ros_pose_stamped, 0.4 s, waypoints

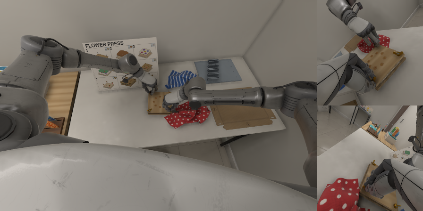R 467 15 53, 0 -1 -100, -13 99 -1, 0, tips 18 45 134, 25 53 134, 10 57 136, -11 47 60. L 565 158 52, 0 0 -100, 6 100 0, 3, tips 17 -41 134, 26 -62 137, 7 -58 135, -11 -44 71. Base. Camera 119 14 735, 46 9 -88, 19 -98 0
right_pose: {position: {x: 0.4666, y: 0.0146, z: 0.0531}, orientation: {x: -0.067, y: 0.998, z: -0.004, w: 0.001}}
right_gripper: {position: 0.0000}
right_thumb: {thumb_x: 0.0177, thumb_y: 0.0450, thumb_z: 0.1336}
right_index: {index_x: 0.0251, index_y: 0.0528, index_z: 0.1344}
right_middle: {middle_x: 0.0098, middle_y: 0.0574, middle_z: 0.1355}
right_ring: {ring_x: -0.0112, ring_y: 0.0466, ring_z: 0.0605}
left_pose: {position: {x: 0.5646, y: 0.1581, z: 0.0517}, orientation: {x: 0.030, y: 1.000, z: 0.001, w: 0.002}}
left_gripper: {position: 0.0032}
left_thumb: {thumb_x: 0.0169, thumb_y: -0.0406, thumb_z: 0.1337}
left_index: {index_x: 0.0260, index_y: -0.0618, index_z: 0.1365}
left_middle: {middle_x: 0.0068, middle_y: -0.0583, middle_z: 0.1347}
left_ring: {ring_x: -0.0106, ring_y: -0.0437, ring_z: 0.0707}
base: {forward: 0.0000, left: 0.0000, turn_left: 0.000}

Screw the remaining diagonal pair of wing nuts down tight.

right_pose: {position: {x: 0.4668, y: 0.0140, z: 0.0510}, orientation: {x: -0.067, y: 0.998, z: -0.001, w: 0.000}}
right_thumb: {thumb_x: 0.0207, thumb_y: 0.0730, thumb_z: 0.1195}
right_index: {index_x: 0.0218, index_y: 0.0415, index_z: 0.1292}
right_middle: {middle_x: 0.0050, middle_y: 0.0424, middle_z: 0.1268}
right_ring: {ring_x: -0.0112, ring_y: 0.0465, ring_z: 0.0604}
left_pose: {position: {x: 0.5643, y: 0.1563, z: 0.0512}, orientation: {x: 0.496, y: 0.868, z: -0.001, w: -0.001}}
left_gripper: {position: 0.0000}
left_thumb: {thumb_x: 0.0170, thumb_y: -0.0493, thumb_z: 0.1309}
left_index: {index_x: 0.0246, index_y: -0.0528, index_z: 0.1334}
left_middle: {middle_x: 0.0067, middle_y: -0.0533, middle_z: 0.1327}
left_ring: {ring_x: -0.0105, ring_y: -0.0442, ring_z: 0.0663}
base: {forward: 0.0000, left: 0.0000, turn_left: 0.001}
